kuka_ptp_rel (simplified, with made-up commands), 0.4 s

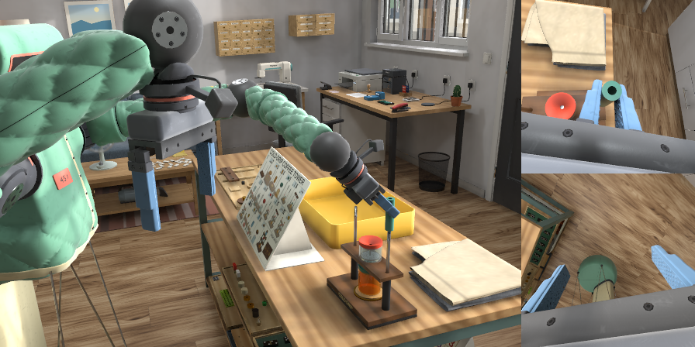R joints 147 81 -118 101 -76 116 -133, 587 -654 520, 0 0 -100, -43 -90 0, 110. L joints 99 6 -99 76 -124 76 -96, 970 -180 293, 69 8 -72, 12 -99 0, 18. Torso joints 649. Base. Camera 707 -1216 742, -3 95 -32, 100 2 -5

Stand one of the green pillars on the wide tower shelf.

L: PTP_REL {A1 -0.94, A2 -0.05, A3 -0.76, A4 0.11, A5 -0.91, A6 -0.69, A7 0.88}
L: GRIP(0.2)
